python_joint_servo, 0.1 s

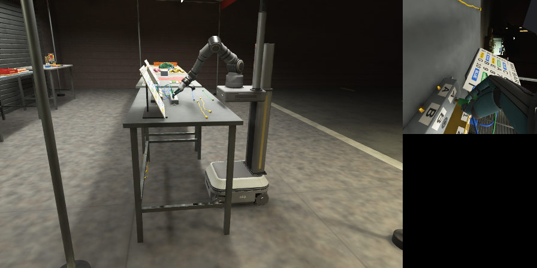R joints -39 51 -52 125 -49 -70 -12, 518 21 884, 69 -13 -71, 24 97 5, 0, tips 12 32 104, 13 52 105, 6 38 53. Torso joints 577. Base. Camera 621 1943 1203, -15 -94 -31, -99 15 2
arm.servo_j([-0.681, 0.896, -0.911, 2.180, -0.847, -1.230, -0.213])
arm.gripper.move(0.000)
arm.move_thumb(0.012, 0.032, 0.104)
arm.move_index(0.013, 0.052, 0.105)
arm.move_middle(0.006, 0.038, 0.053)
torso.move(0.577)
base.move(0.000, 0.000, 0.000)

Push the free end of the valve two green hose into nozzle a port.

arm.servo_j([-0.672, 0.911, -0.900, 2.172, -0.836, -1.233, -0.219])
arm.move_thumb(0.015, 0.051, 0.096)
arm.move_index(0.016, 0.033, 0.098)
